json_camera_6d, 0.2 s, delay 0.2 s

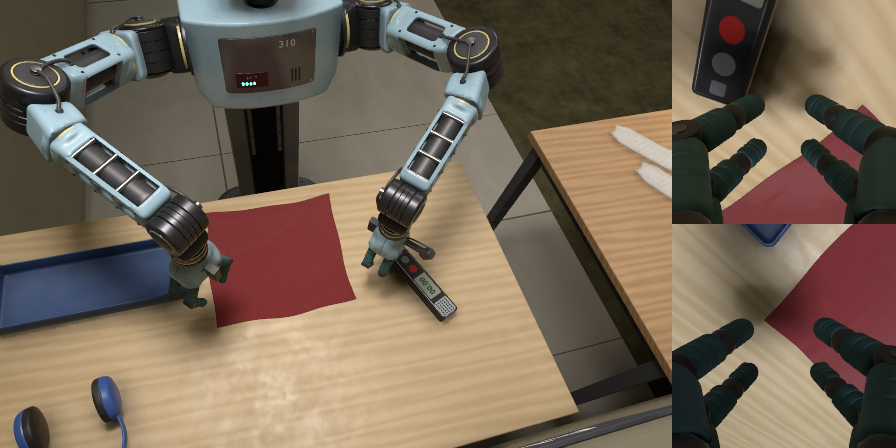R -245 112 873, -7 50 86, 54 -71 45, 40, tips 19 -28 131, 19 28 131, -19 28 131, -19 -28 131. L 101 76 1006, -7 51 86, -54 71 -46, 27, tips 19 22 131, 19 -21 131, -19 -21 131, -19 21 130. Base. Camera 964, 7 -51 -86
{"right": {"position": [-0.245, 0.112, 0.873], "rotation": [-0.839, -0.495, 0.223, 0.539, -0.709, 0.455], "gripper": 0.040, "thumb": [0.019, -0.028, 0.131], "index": [0.019, 0.028, 0.131], "middle": [-0.019, 0.028, 0.131], "ring": [-0.019, -0.028, 0.131]}, "left": {"position": [0.101, 0.076, 1.006], "rotation": [0.842, 0.491, -0.225, -0.536, 0.708, -0.461], "gripper": 0.027, "thumb": [0.019, 0.022, 0.131], "index": [0.019, -0.021, 0.131], "middle": [-0.019, -0.021, 0.131], "ring": [-0.019, 0.021, 0.130]}, "base": [0.000, 0.000, 0.000]}

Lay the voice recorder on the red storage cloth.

{"right": {"position": [-0.244, 0.112, 0.873], "rotation": [-0.839, -0.496, 0.223, 0.539, -0.708, 0.455], "gripper": 0.040, "thumb": [0.019, -0.028, 0.131], "index": [0.019, 0.028, 0.132], "middle": [-0.019, 0.028, 0.132], "ring": [-0.019, -0.028, 0.132]}, "left": {"position": [0.116, 0.078, 1.001], "rotation": [0.808, 0.535, -0.249, -0.585, 0.676, -0.447], "gripper": 0.047, "thumb": [0.019, 0.036, 0.131], "index": [0.019, -0.036, 0.131], "middle": [-0.019, -0.036, 0.131], "ring": [-0.019, 0.037, 0.131]}, "base": [0.000, 0.000, 0.000]}
